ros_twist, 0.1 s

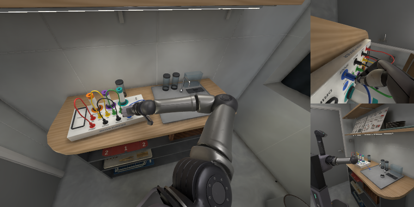R 511 -208 947, 68 -28 -67, 39 92 1, 0, tips 13 35 106, 14 44 106, 5 37 53, -8 36 47. Base. Head -43 45. Camera 109 -57 1411, 52 -48 -70, -68 -74 0

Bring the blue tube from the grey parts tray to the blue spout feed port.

twist: {linear: {x: -0.001, y: -0.004, z: -0.030}, angular: {x: 0.00, y: 0.00, z: 0.00}}
gripper: {position: 0.000}
thumb: {thumb_x: 0.000, thumb_y: 0.000, thumb_z: 0.000}
index: {index_x: -0.005, index_y: 0.011, index_z: 0.005}
middle: {middle_x: 0.000, middle_y: 0.000, middle_z: 0.000}
ring: {ring_x: 0.000, ring_y: 0.000, ring_z: 0.000}
cmd_vel: {linear: {x: 0.000, y: 0.000}, angular: {z: 0.00}}
head: {pan: 0.00, tilt: 0.00}
